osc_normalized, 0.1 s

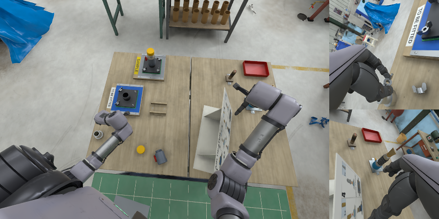R 621 -128 317, -13 -4 -99, 94 -33 -11, 96, tips 15 -12 123, 26 105 124, 5 106 125, -16 106 122, -40 102 103. L 208 452 97, -32 11 -94, -9 -99 -8, 7, tips 15 -28 124, 21 -57 126, 5 -44 67, -12 -42 59, -27 -39 54. Base. Camera 206 32 924, 30 21 -93, 57 -82 0

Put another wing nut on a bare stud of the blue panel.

[0.000, 0.000, 0.000, 0.000, 0.000, 0.000, -1.00, 0.000, 0.000, 0.000, 0.000, 0.000, 0.000, 0.000, 0.000, 0.000, 0.000, 0.000, 0.000, 0.000, 0.000, 0.000, 0.063, -0.013, -0.007, -0.026, -0.111, -0.006, 1.00, 0.000, 0.000, 0.000, 0.000, 0.000, 0.000, 0.000, 0.000, 0.000, 0.000, 0.000, 0.000, 0.000, 0.000, 0.000, 0.000, 0.000, 0.000]
